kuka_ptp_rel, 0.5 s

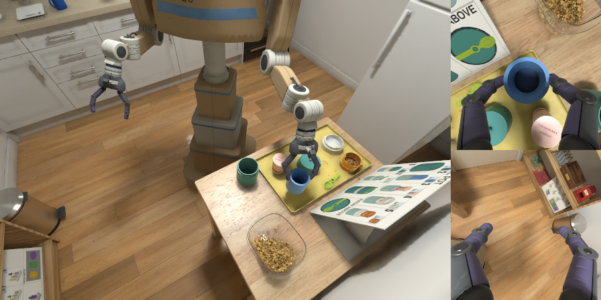R joints -14 5 -2 125 21 -71 56, 379 -339 208, 61 -13 -78, 19 -93 31, 106, tips 0 -62 146, 0 61 147. L joints 13 -5 27 87 8 -66 68, 465 427 131, 49 13 -86, 26 -97 0, 63, tips 0 41 146, 0 -38 146. Torso joints 652. Base. Camera 871 262 805, -56 -15 -82, -23 97 -2

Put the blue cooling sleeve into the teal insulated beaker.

R: PTP_REL {A1 0.05, A2 0.02, A3 -0.02, A4 -0.04, A5 0.02, A6 -0.02, A7 0.00}
R: GRIP(106.1)
L: PTP_REL {A1 -7.05, A2 -0.81, A3 -16.68, A4 16.41, A5 5.80, A6 -11.39, A7 0.28}
L: GRIP(47.8)
